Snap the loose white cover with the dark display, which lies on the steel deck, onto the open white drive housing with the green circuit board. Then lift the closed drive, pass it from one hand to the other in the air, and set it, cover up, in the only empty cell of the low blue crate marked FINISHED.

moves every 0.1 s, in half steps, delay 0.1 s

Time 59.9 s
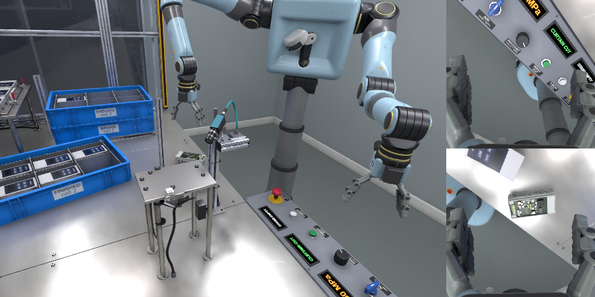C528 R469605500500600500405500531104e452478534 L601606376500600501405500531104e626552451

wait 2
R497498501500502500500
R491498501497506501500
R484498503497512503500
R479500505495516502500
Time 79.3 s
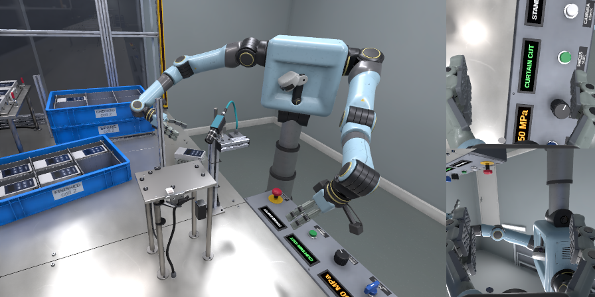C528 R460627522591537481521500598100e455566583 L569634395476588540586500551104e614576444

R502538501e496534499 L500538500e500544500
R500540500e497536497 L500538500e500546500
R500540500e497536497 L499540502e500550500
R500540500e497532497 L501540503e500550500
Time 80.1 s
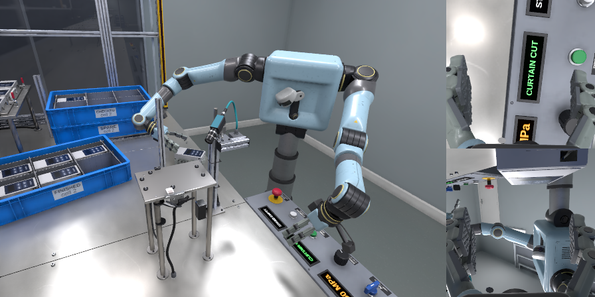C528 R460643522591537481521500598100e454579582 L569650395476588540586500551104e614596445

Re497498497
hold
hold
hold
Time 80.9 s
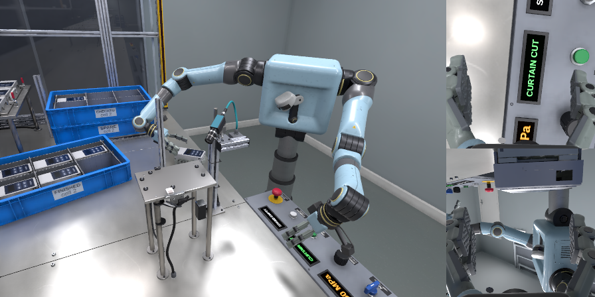C528 R460647523591537481521500598100e453580582 L569651395476588540586500551104e614600445

R504556517
R505556510
R506548502
R504538500
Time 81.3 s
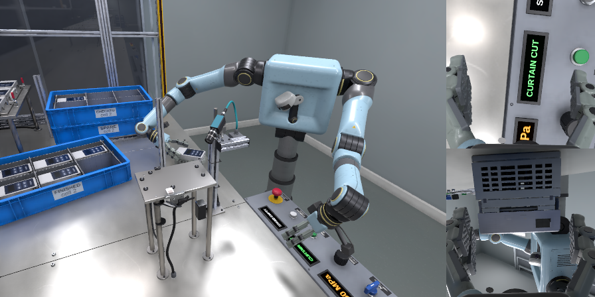C528 R461657527591537481521500598100e459593583 L569651395476588540586500551104e614600445

R503524499
R500512500
R499504502
hold
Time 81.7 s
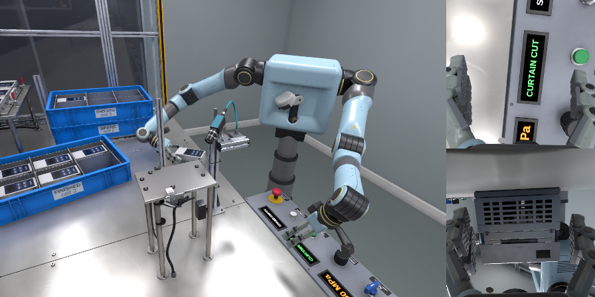C528 R461663526591537481521500598100e461600582 L569651395476588540586500551104e614600445

hold
hold
R500500500500500500460
R502500501500500500460
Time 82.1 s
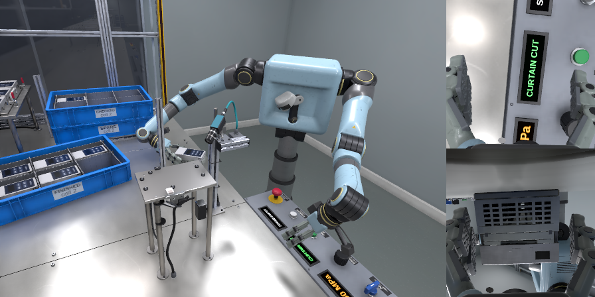C528 R461663527591538481521500598100e461601582 L569651395476588540586500551104e614600445

R502500501500500500460
R500498500500500500460
R500498500500500500490
R500498500500500500490
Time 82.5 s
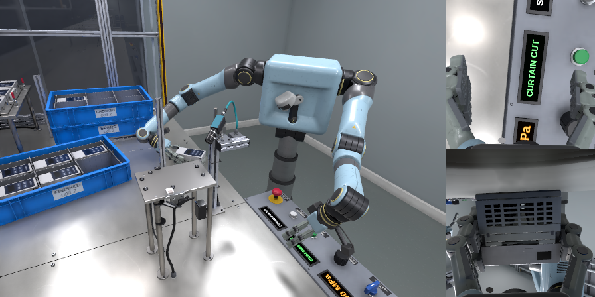C528 R461663526591538481521500598072e462601582 L569651395476588540586500551104e614600445

R500498500500500500490
hold
hold
hold
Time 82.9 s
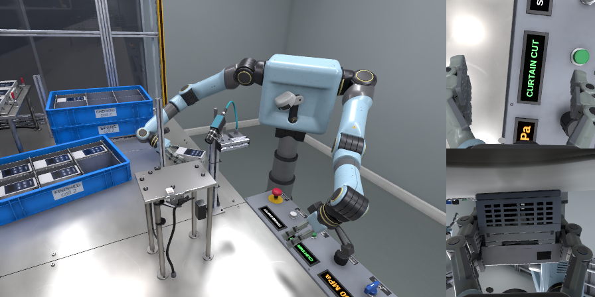C528 R461663526591538481521500598071e462601582 L569651395476588540586500551104e614600445

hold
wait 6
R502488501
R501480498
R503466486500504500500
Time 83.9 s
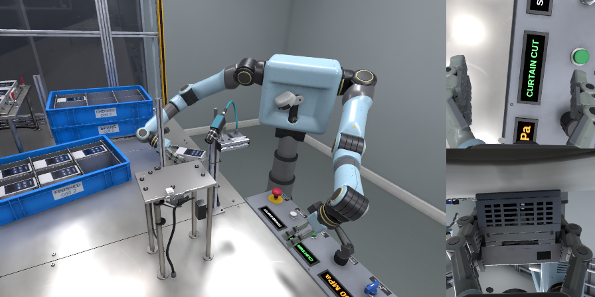C528 R461663526591538481521500598071e461600582 L569651395476588540586500551104e614600445

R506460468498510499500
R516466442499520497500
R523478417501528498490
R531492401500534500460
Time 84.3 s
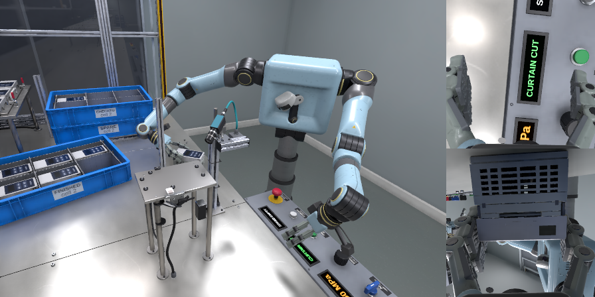C528 R463656520589538475527500596080e458592584 L569651395476588540586500551104e614600445

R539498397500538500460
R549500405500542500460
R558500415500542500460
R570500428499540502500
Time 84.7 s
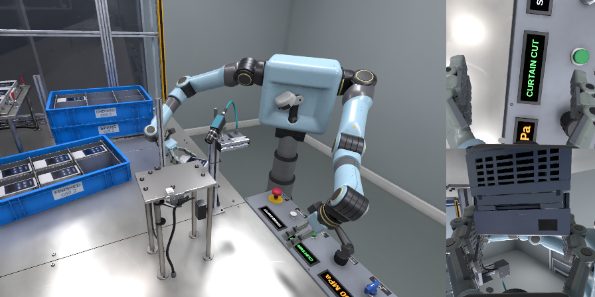C528 R470655502582538457547499588085e458590585 L569651395476588540586500551104e614600445

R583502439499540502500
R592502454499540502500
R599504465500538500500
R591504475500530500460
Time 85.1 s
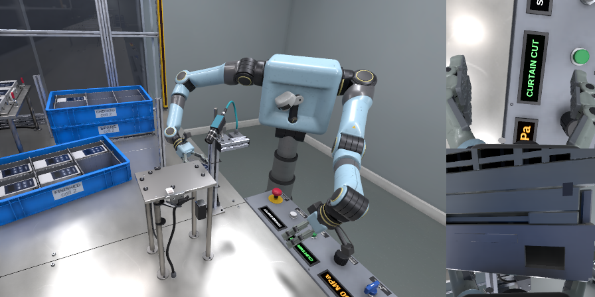C528 R487655487564538433572499569081e457584588 L569651395476588540586500551104e614600445

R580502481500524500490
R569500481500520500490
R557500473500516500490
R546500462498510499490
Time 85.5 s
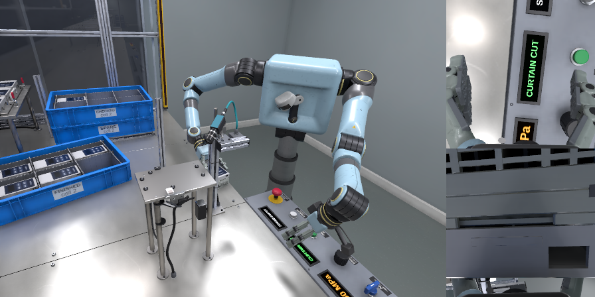C528 R505655482551538423584499555073e467596597 L569651395476588540586500551104e614600445

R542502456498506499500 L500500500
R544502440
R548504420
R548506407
